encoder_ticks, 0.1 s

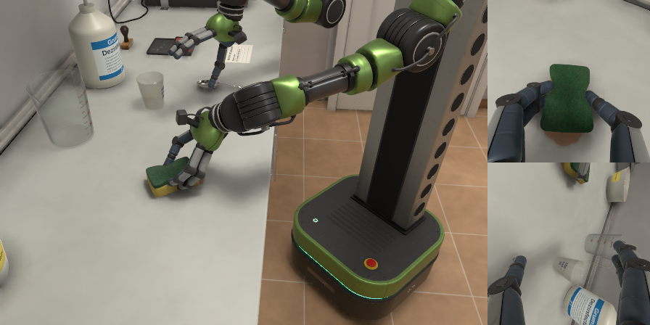R joints 0 4 119 0 -112 0, 581 -221 120, 77 0 -63, 63 0 77, 126, tips 0 -75 146, 12 74 147, -12 74 147. L joints -14 33 53 52 -56 53, 777 -26 27, 68 -18 -71, -26 -97 0, 46, tips 0 32 146, 12 -31 147, -12 -33 147. Torso joints 695. Camera 1089 597 617, -48 -60 -64, -78 63 -1
2047,2089,3400,2046,777,2049,126,0,-75,146,12,74,147,-12,74,147,1890,2428,2652,2638,1413,2656,46,0,32,146,12,-31,147,-12,-33,147,695

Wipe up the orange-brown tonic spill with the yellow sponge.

2047,2090,3400,2046,777,2049,126,0,-75,146,12,74,147,-12,74,147,1849,2416,2671,2620,1440,2693,31,0,27,145,12,-28,146,-12,-28,146,695
